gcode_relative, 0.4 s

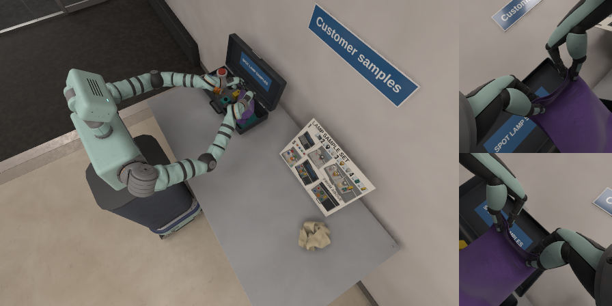R 733 -43 211, 55 23 -80, 77 22 60, 0, tips 12 31 106, 17 43 106, 2 43 106. L 734 41 213, 56 -24 -79, -76 23 -61, 0, tips 13 -31 106, 17 -41 105, 5 -43 107. Base. Camera 176 -659 1207, 24 37 -90, 82 -57 -2

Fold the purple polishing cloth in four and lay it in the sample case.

T1 G91 G1 X21.7 Y0.2 Z-16.6 A0.2 B-1.4 C-0.3 S0.5
T2 G91 G1 X21.3 Y0.1 Z-15.8 A-0.1 B-1.5 C-0.2 S0.0
